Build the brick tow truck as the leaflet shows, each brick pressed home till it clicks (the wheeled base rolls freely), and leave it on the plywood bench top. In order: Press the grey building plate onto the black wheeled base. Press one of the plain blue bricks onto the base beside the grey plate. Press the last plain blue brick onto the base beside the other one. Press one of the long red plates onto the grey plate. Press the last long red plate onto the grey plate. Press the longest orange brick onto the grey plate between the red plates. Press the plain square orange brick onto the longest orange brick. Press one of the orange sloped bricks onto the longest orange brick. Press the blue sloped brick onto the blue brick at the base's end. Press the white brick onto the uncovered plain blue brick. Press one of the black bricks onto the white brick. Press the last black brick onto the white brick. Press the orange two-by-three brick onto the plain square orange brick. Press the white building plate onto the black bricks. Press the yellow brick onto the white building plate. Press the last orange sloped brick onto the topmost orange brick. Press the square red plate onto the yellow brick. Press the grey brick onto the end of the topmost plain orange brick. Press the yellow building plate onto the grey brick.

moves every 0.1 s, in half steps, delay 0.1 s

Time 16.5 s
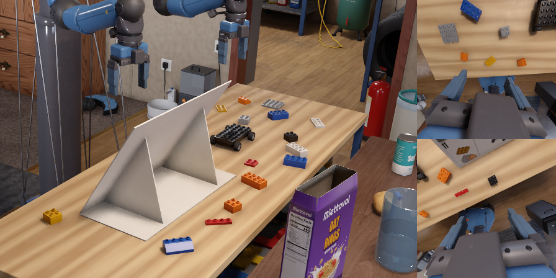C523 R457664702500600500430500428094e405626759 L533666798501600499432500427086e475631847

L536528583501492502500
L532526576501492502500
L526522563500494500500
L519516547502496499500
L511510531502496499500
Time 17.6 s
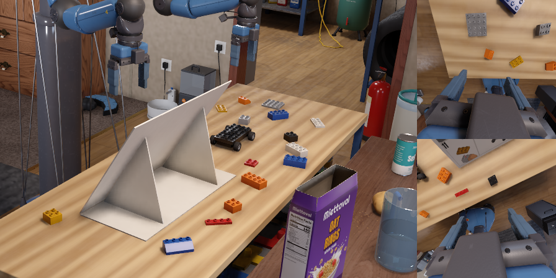C523 R457664702500600500430500428094e405626759 L543674821500600500438500422086e474633856

B508491499
B513487499
B517483498
B520479498
R500502496 B523475498
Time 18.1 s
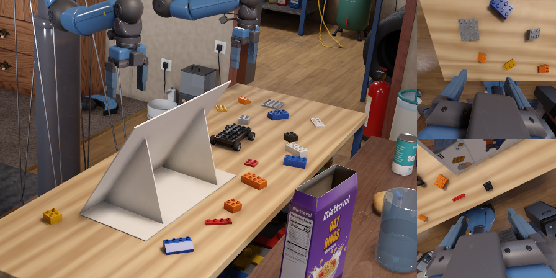C523 R456663693500600500430500429094e404626752 L543674812500600500437500422086e474633849

B526472498
B529470498
B531468497
B532466497
B533464497
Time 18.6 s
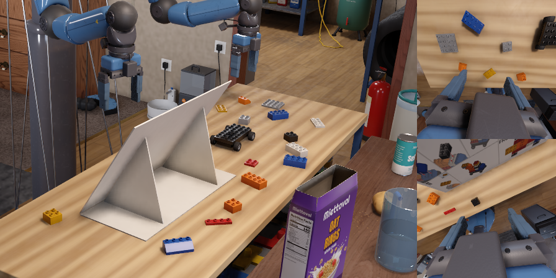C523 R454663670500600500429500429094e403626730 L542674788500600500437500423086e474633826

B535463497
B535463497
B535463497
B534464497
B533465497
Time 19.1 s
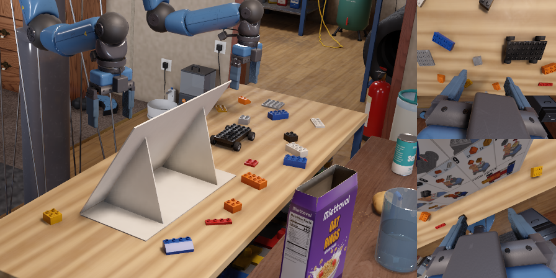C523 R452664641500600500428500430094e401626702 L541674758500600500436500423086e473633798

B531468497
B529470498
B527472498
B524474498
B520478498
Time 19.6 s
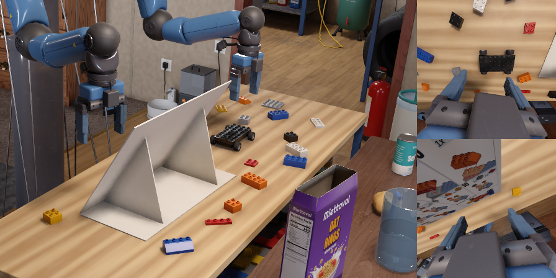C523 R450664617500600500428500431094e400626678 L540674733500600500435500424086e472633773

B517482498
B513486499
B509490499
B505495500
hold
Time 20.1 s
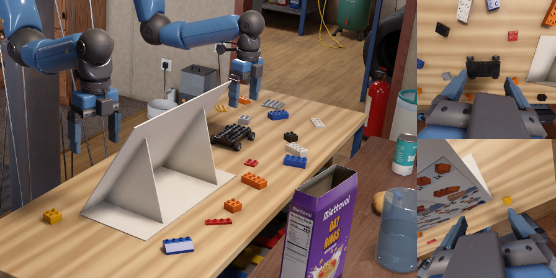C523 R448664605500600500427500431094e398626665 L539674720500600500435500424086e471633760

hold
hold
hold
hold
hold
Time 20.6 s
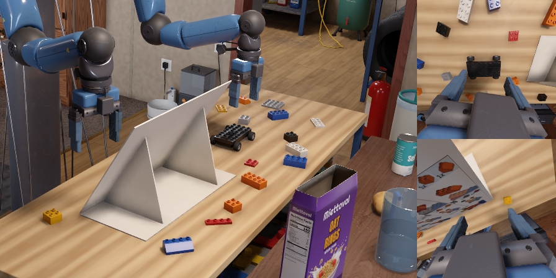C523 R448663606500600500427500431094e398626665 L539674721500600500435500424086e471633759

L505502513
L512506535500498500500
L520510560500494500500
L528514581500492500500
L532518593500492500500
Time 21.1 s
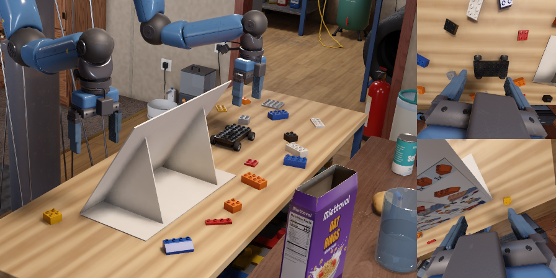C523 R448664606500600500427500431094e398626664 L543676730500600500437500422086e471634761

L533518594500494500500
L533516594502492499500
L534516596502492499500
L534518596500492500500
L533518597500492500500
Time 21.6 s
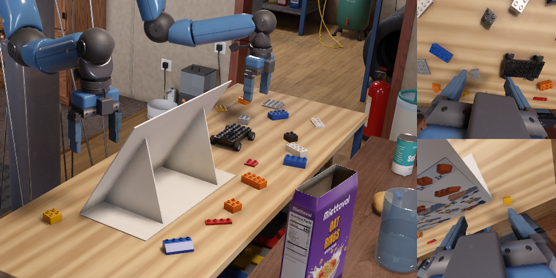C523 R448664606500600500427500431094e398626664 L552681757500600500443500418086e473634768

L533518597502492499500
L534516596502492499500
L534516596502492499500
L534516596502492499500
L534518596502492499500
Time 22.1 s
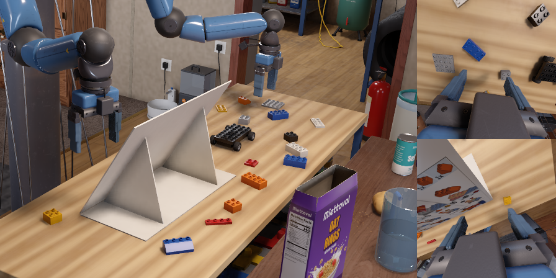C523 R448664606500600500427500431094e398626664 L561686783500600500449500414086e481631775

L534518596500492500500
L533516594500492500500
L531516591502494499500
L526522575502494499500
L520526556
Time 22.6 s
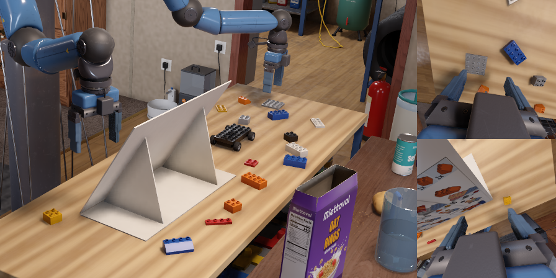C523 R448664606500600500427500431094e398626664 L570691809500600500455500411086e493624785

L511528531502498499500
L503524510
L500512500
L500502500
hold
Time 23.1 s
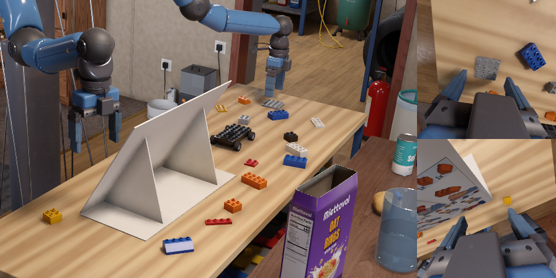C523 R448664606500600500427500431094e398626664 L572697815500600500457500410086e499620790

hold
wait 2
L501520497
L501540497
L501542497
L502534499500500500460
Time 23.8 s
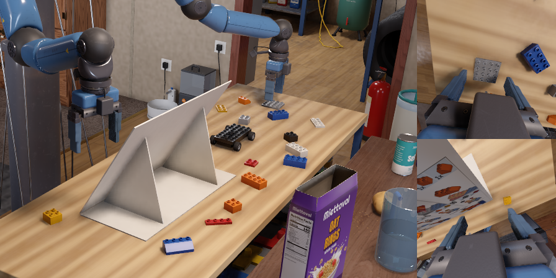C523 R448664606500600500427500431094e398626664 L572701814500600500457500410086e500619790

L500520500499500498460
L500508500499500498460
L500502500500500500460
L500500500500500500460
L500500500500500500490
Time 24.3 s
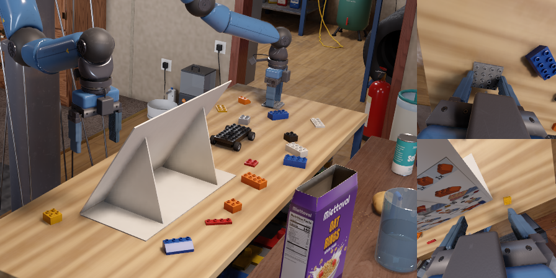C523 R448664606500600500427500431094e398626664 L573707814500600500457500410057e503617791

L500500500500500500490
L500500500500500500490
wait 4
L499482498
L496464493
L484456465
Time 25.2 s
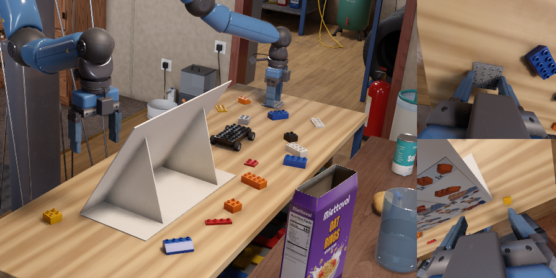C523 R448664606500600500427500431094e398626664 L573705814500600500457500410057e502617790

L471456436500502500500
L460468414
L456480403
L455486399
L455488399498502501500
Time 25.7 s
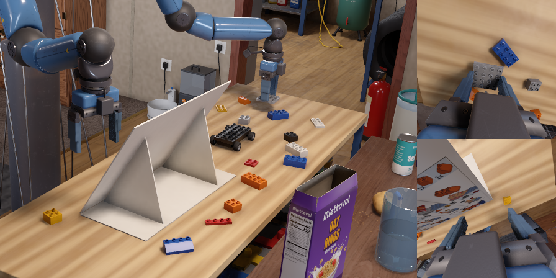C523 R448664606500600500427500431094e398626664 L565696796501600500456501410057e487628780

L456488400
L456488400500502500500
L456488400500502500500
L455488401498502501500
L455486401498502501500
